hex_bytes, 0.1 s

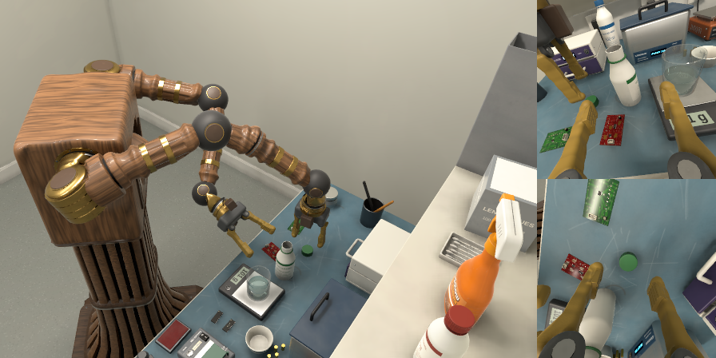R 152 972 813, 1 100 1, 89 0 -45, 64. L 13 962 785, 78 31 -55, -58 0 -81, 88. Camera 1910, 3 68 73, 100 -4 0

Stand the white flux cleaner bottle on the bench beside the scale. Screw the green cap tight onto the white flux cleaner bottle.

8008008008008008006438008008008008008001EB
